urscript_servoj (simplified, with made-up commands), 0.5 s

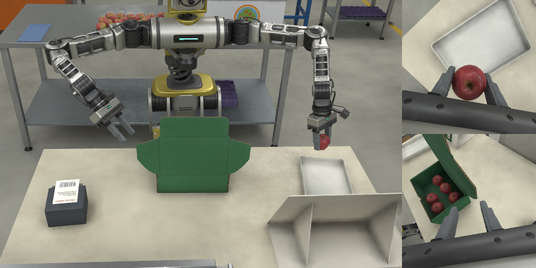R joints 80 69 -81 98 113 -51 -39, 517 -245 226, 38 61 -70, 85 -53 0, 42. L joints 101 68 -117 86 85 -66 52, 488 462 128, 19 13 -97, 54 -84 0, 53. Torso joints 419. Base. Camera 1730 -169 1062, -81 12 -57, 12 99 3
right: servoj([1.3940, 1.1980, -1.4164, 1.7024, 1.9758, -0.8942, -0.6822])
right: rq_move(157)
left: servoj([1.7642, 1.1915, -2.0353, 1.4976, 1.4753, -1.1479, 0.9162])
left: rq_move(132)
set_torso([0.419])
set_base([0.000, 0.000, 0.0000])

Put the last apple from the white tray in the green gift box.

right: servoj([1.3978, 1.1989, -1.4148, 1.7036, 1.9761, -0.8982, -0.6793])
left: servoj([1.7926, 1.0311, -2.0533, 1.7320, 1.4502, -1.2042, 1.2793])
left: rq_move(146)
set_torso([0.417])
